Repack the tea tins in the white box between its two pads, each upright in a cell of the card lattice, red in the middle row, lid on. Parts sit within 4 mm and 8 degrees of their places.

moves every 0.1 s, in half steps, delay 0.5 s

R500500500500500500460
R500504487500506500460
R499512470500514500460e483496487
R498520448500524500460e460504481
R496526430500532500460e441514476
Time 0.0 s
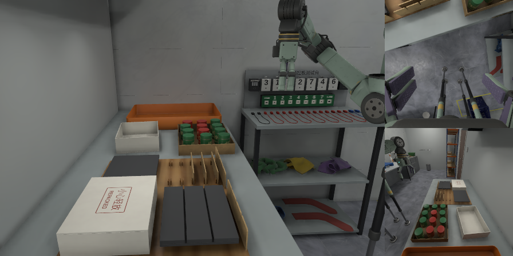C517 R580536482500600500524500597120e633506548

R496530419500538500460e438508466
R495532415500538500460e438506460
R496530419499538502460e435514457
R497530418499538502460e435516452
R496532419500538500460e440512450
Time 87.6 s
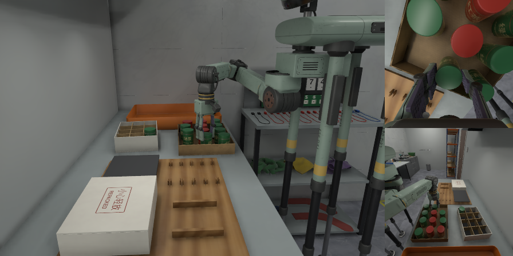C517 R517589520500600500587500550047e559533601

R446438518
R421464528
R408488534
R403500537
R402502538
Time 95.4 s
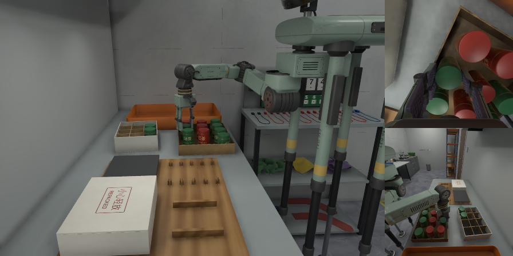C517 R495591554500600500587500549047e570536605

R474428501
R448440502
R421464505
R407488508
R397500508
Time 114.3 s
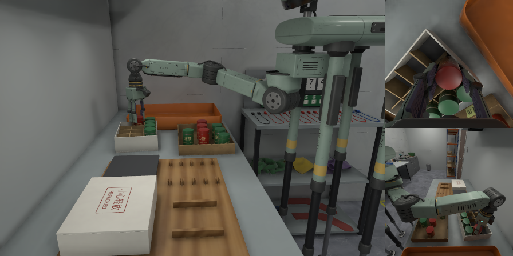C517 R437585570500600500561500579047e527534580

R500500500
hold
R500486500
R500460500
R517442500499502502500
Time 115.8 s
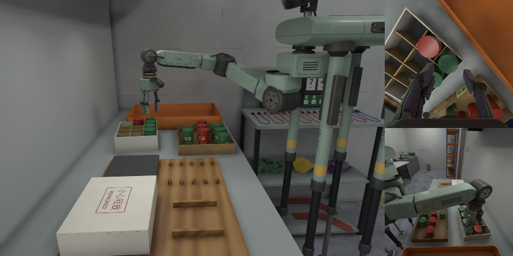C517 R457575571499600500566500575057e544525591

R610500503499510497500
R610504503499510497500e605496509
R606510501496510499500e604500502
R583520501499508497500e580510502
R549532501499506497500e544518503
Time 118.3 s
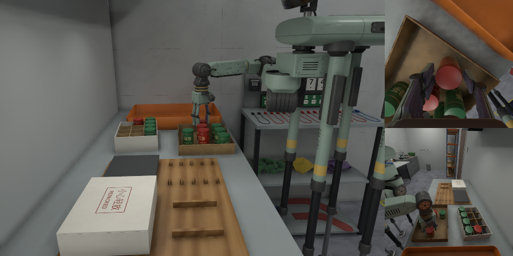C517 R514591572500600500580500560056e598529606

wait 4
R500488500
R500474500
R500454500
R500436500
R500424500
R496420499
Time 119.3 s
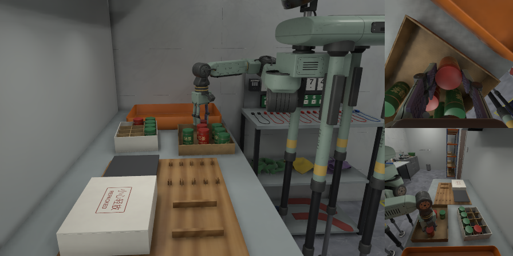C517 R514591572500600500580500560047e598529606

R472428494500498500500
R445442488500494500500e440466488
R417464482500492500500e412472489
R403488479500490500500e400486488
R395500478500490500500e394496486
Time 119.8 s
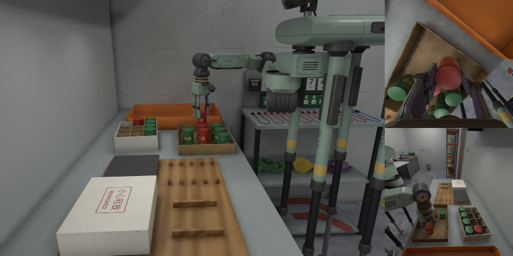C517 R514578572500600500580500561047e599524604

R395502478501490503500e396500481
R393500477501490503500e400502476
R393500477501488503500
R397502479501490503500
R395502478501490503500
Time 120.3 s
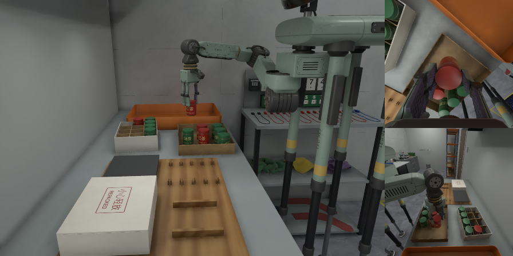C517 R499565569501600500576500565047e582517601

R397502479501490503500
R395502478501490503500
R395502478501490503500
R401504480501490503500
R426512485501492503500
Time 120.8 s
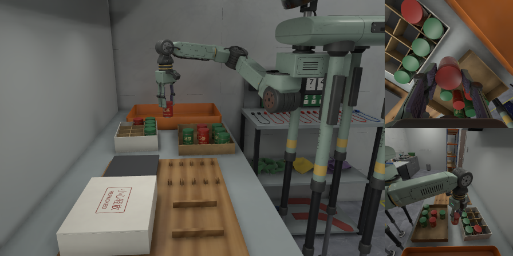C517 R471565563501600500570500572047e555518593

R454518491
R479514499501498503500
hold
R500500500
R500500500
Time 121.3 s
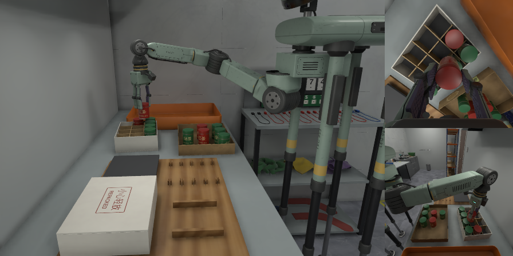C517 R447565557501600499564500577047e530522578

R500504500
R502516501
R504534500
R504550501
R502560501
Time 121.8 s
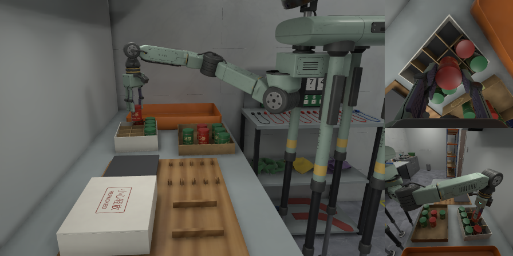C517 R439568555500600500561500579047e526524574

R500560500
R500556500
R500540500
R500526500
R500512500
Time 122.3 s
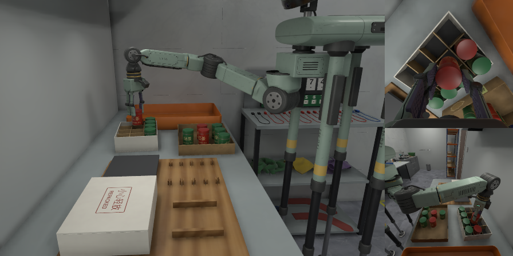C517 R439574555500600500561500579047e526526576

hold
hold
R500500500500500500510
hold
hold
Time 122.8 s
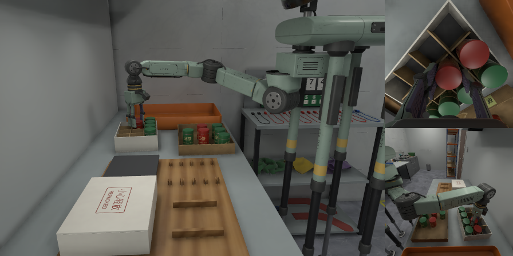C517 R439587555500600500561500579047e526532578

hold
R500486500
R500460500
R517442500500502500500
R545442500500504500500
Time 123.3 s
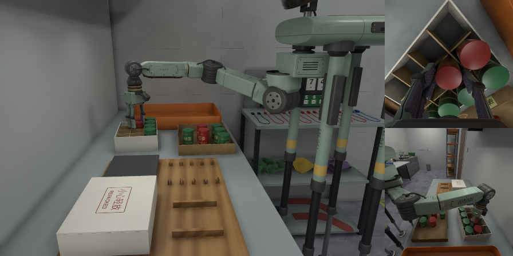C517 R439587555500600500561500579056e526532578

R573458499500508500500
R592480498500510500500e575468551
R603496498500510500500
R608502497499510497500
R606502497499510497500
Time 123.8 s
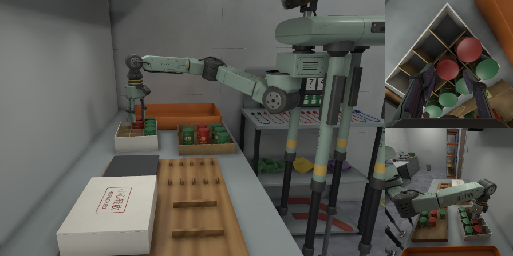C517 R442579555500600500562500578057e527529578

R608502497499512497500
R606500497499512497500
R608500497499512497500e583508535
R608502497499510497500e580526536
R608502497499510497500e585522530
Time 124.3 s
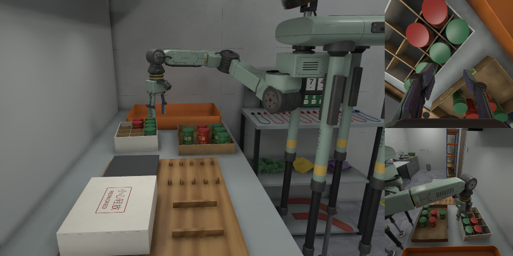C517 R466575555499600501568500573057e547521591

R605504499499510497500
R601510497499510497500
R580522498497508497500
R548534498499506497500
R515530499
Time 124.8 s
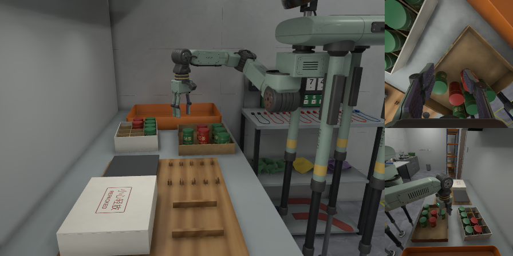C517 R491575554499600501575500566057e569522601

R503516499
R501504498498500499500
hold
R500500500
R499506502
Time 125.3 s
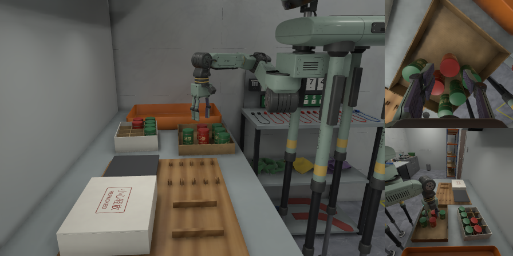C517 R514580554499600501580500560057e588525604

R501518503
R502528501
R500534500
R500534500
R500532500
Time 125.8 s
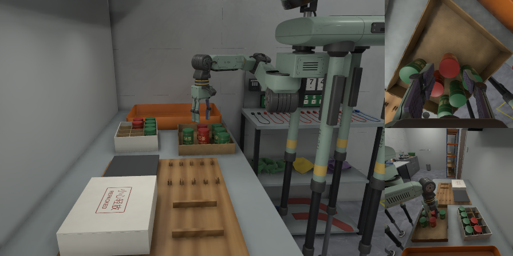C517 R514581554500600500580500560057e588526605

R500522500
R500510500
hold
hold
R500500500500500500486
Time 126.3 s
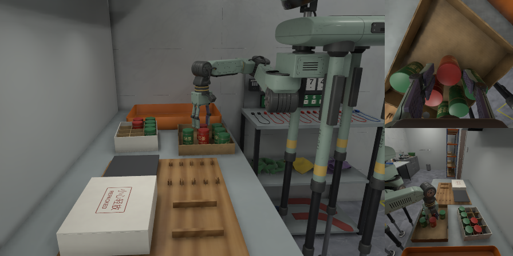C517 R514589554500600500580500560057e588529606

hold
hold
hold
hold
hold
R500500500500500500495
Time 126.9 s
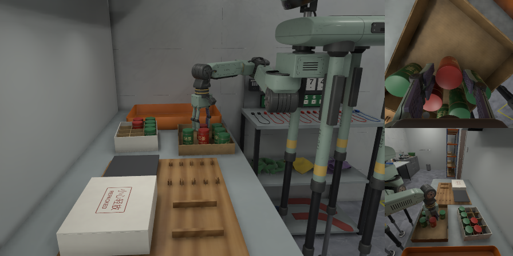C517 R514591554500600500580500560055e588531606

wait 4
R500488500
R500474500
R500454500
R500438500
R500426500
R496422500e499460487
R474428495500498500500e473462486
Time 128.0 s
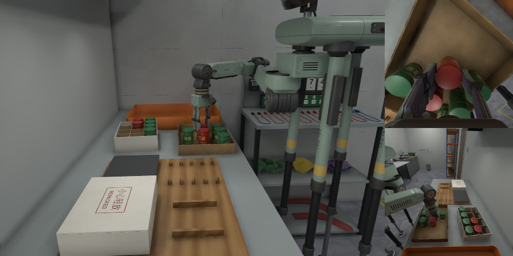C517 R514590554500600500580500560047e588530606

R446438491500494500500e446464484
R422466486501492498500
R406488484500490500500
R397500483500490500500
R399502484501490503500
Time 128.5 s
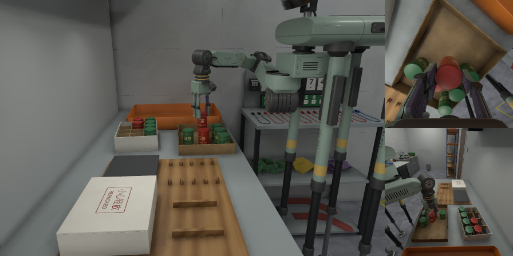C517 R514574554500600500580500560047e589523604

R398502481501488503500
R396502482501488503500
R397500483501490503500
R397500483501490503500
R400502482501490503500
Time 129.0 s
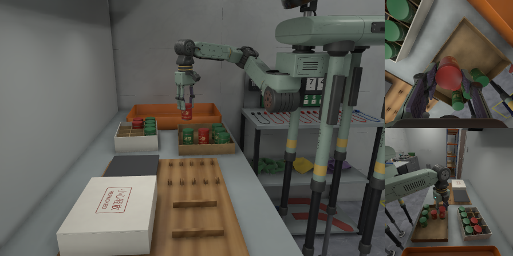C517 R494565551501600499575499566047e568518599

R400502482501490503500
R399502484500490504500
R404504483499490504500
R428512488501492503500
R458518493
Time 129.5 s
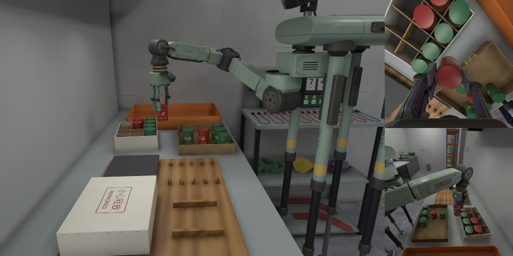C517 R467565546501600500568499573047e544520589

R481514499501498503500
hold
hold
hold
R502516501
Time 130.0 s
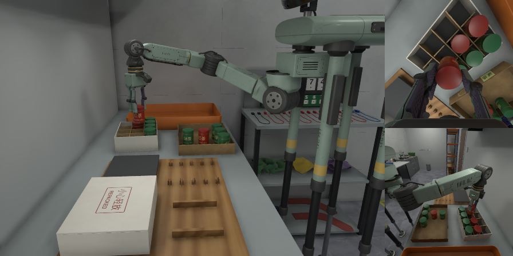C517 R444566542501600499562500578047e525523573

R504534500
R503552499
R500560500
R500562500
R502554501
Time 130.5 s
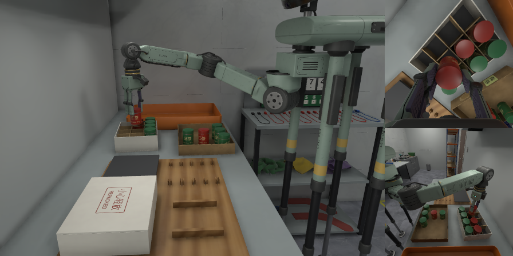C517 R441568541500600500561500579047e524524572

R502540501
R500526500
hold
R500504500
hold
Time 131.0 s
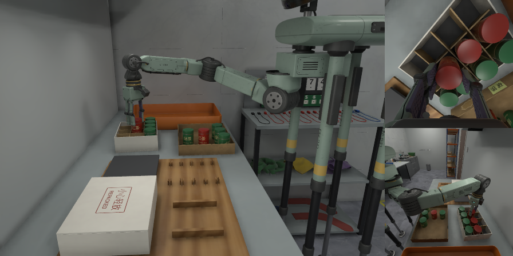C517 R441581541500600500561500579047e524530575

hold
R500500500500500500510
hold
hold
hold
R500486500
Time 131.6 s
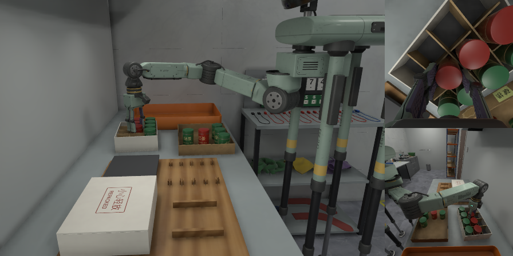C517 R441587541500600500561500579047e524533576

R500460500
R516442497
R544440497500498500500
R572458497500496500500e552466538
R593478496500494500500e565472550
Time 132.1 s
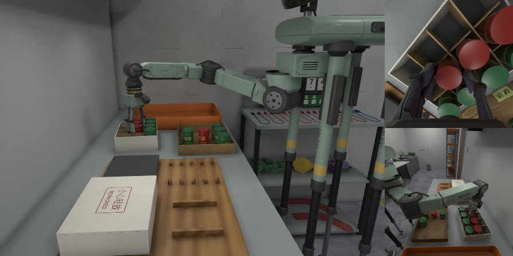C517 R441587541500600500561500579057e524533576

R605496494501494498500
R605502494
R605502494499496497500
R605502494499494497500
R607500493499494497500
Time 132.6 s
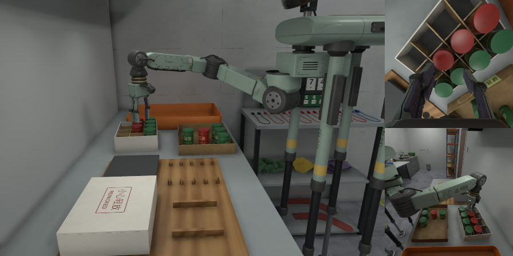C517 R449575541499600500560501580057e530526580

R607500493499494497500
R606502495499494497500
R605502494499494497500
R605504494e571498520
R603510493499496497500e573504521
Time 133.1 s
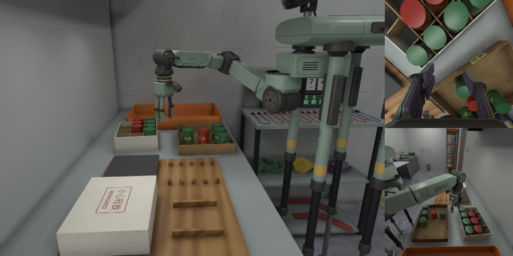C517 R476575539499600500556500583057e549523593

R579522495499496497500e556510516
R544534497
R518532498
hold
hold
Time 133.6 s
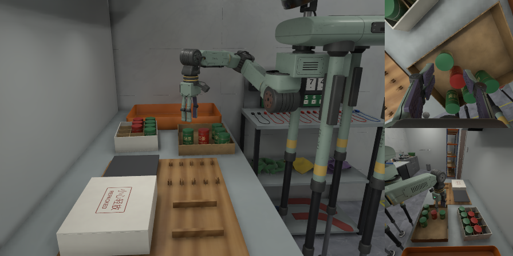C517 R504575538499600500552500585057e569523601

hold
R500512500
R501524503500498500500
R501534503
R500536500
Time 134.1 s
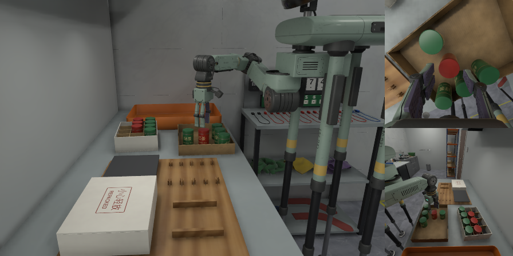C517 R515581537500600500551500586057e576525603

R498534499
R500526500
R502516501
hold
hold
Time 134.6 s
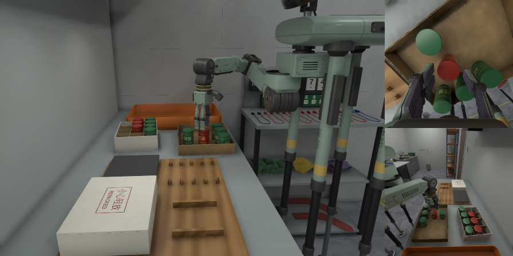C517 R515585537500600500550500587057e576527604

R500500500500500500486
hold
hold
hold
hold
